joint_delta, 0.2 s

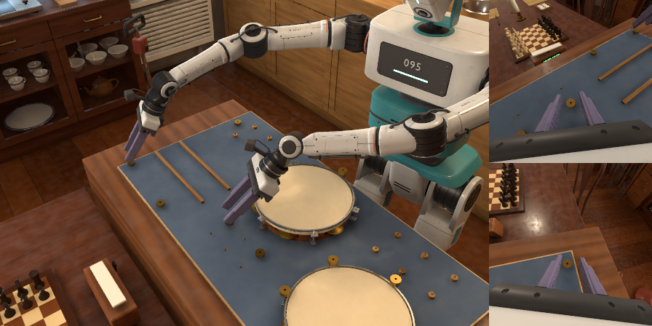R joints 90 47 -112 36 -86 46 -156, 683 -608 56, 48 -28 -83, -50 -87 0, 44. L joints 86 -12 -105 50 -110 41 -140, 647 -188 56, 54 -39 -75, -58 -81 0, 44. Torso joints 384. Base. Camera 1224 536 953, -52 -58 -62, -72 69 -5

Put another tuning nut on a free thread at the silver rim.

R503504495514491493514500 L500500500500500500501500 B500500500
